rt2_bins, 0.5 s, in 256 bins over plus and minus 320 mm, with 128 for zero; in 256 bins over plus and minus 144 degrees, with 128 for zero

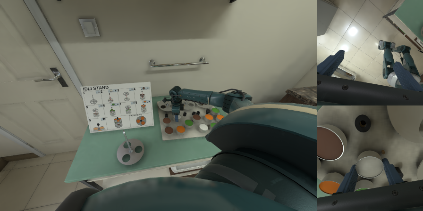R 446 -449 38, -13 -11 -99, 65 -76 0, 54. L 277 401 502, 0 0 -100, 0 -100 0, 110. Base. Head -34 41. Camera 99 -47 598, 62 -42 -66, -56 -83 0

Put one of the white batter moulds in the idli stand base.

0 125 135 149 128 128 131 154 128 128 128 128 128 128 0 128 128 128 128 128
